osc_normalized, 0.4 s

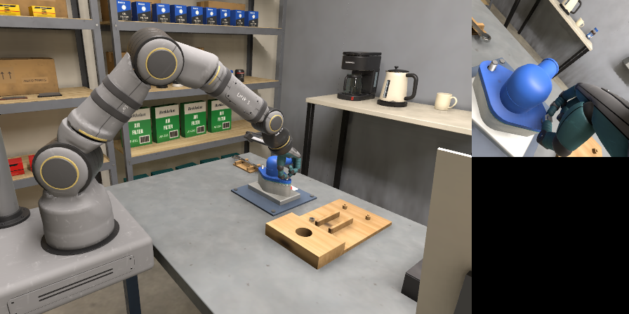R 595 -72 894, 0 0 -100, 100 2 0, 3, tips 14 28 90, 16 50 92, 5 37 62. Base. Camera -43 -661 1266, 57 75 -34, 80 -60 2

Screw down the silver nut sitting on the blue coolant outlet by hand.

[0.000, 0.000, 0.000, 0.000, 0.000, 0.000, 0.79, 0.007, -0.049, 0.009, -0.013, 0.053, 0.017, 0.000, 0.000, 0.000, 0.000, 0.000, 0.000]
